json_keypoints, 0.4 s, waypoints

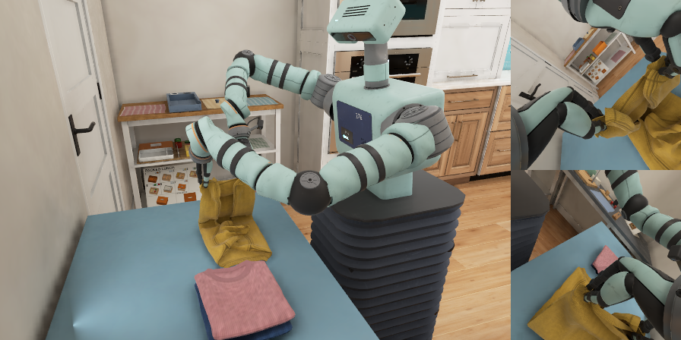R 414 -38 179, -1 -6 -100, 0 100 -6, 1, tips 11 29 105, 18 41 105, 4 44 105. L 541 -39 179, 0 -6 -100, -7 100 -6, 0, tips 12 -31 104, 18 -41 105, 3 -39 105. Base. Camera 638 862 588, -24 -89 -39, -96 27 -2
{"right": {"points": [414.9, -31.2, 298.7, 414.3, -48.7, 179.5, 414.3, -27.4, 178.3], "thumb": [11.4, 28.7, 105.4], "index": [18.3, 41.3, 105.3], "middle": [4.1, 43.9, 104.9]}, "left": {"points": [541.1, -32.4, 298.4, 540.6, -29.2, 178.1, 542.1, -49.1, 179.2], "thumb": [11.6, -30.8, 103.8], "index": [17.6, -40.9, 105.1], "middle": [2.7, -38.6, 105.4]}, "base": [0.0, 0.0, 0.000]}

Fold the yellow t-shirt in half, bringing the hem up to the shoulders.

{"right": {"points": [414.9, -35.5, 298.5, 414.3, -51.9, 179.2, 414.3, -31.9, 178.2], "thumb": [16.2, 61.4, 89.7], "index": [14.8, 21.7, 94.7], "middle": [3.7, 35.4, 100.0]}, "left": {"points": [541.0, -36.9, 298.3, 540.6, -33.2, 178.0, 542.0, -53.1, 179.0], "thumb": [15.9, -57.8, 90.9], "index": [15.6, -21.8, 95.0], "middle": [5.1, -28.6, 99.2]}, "base": [-1.2, 30.9, 0.000]}
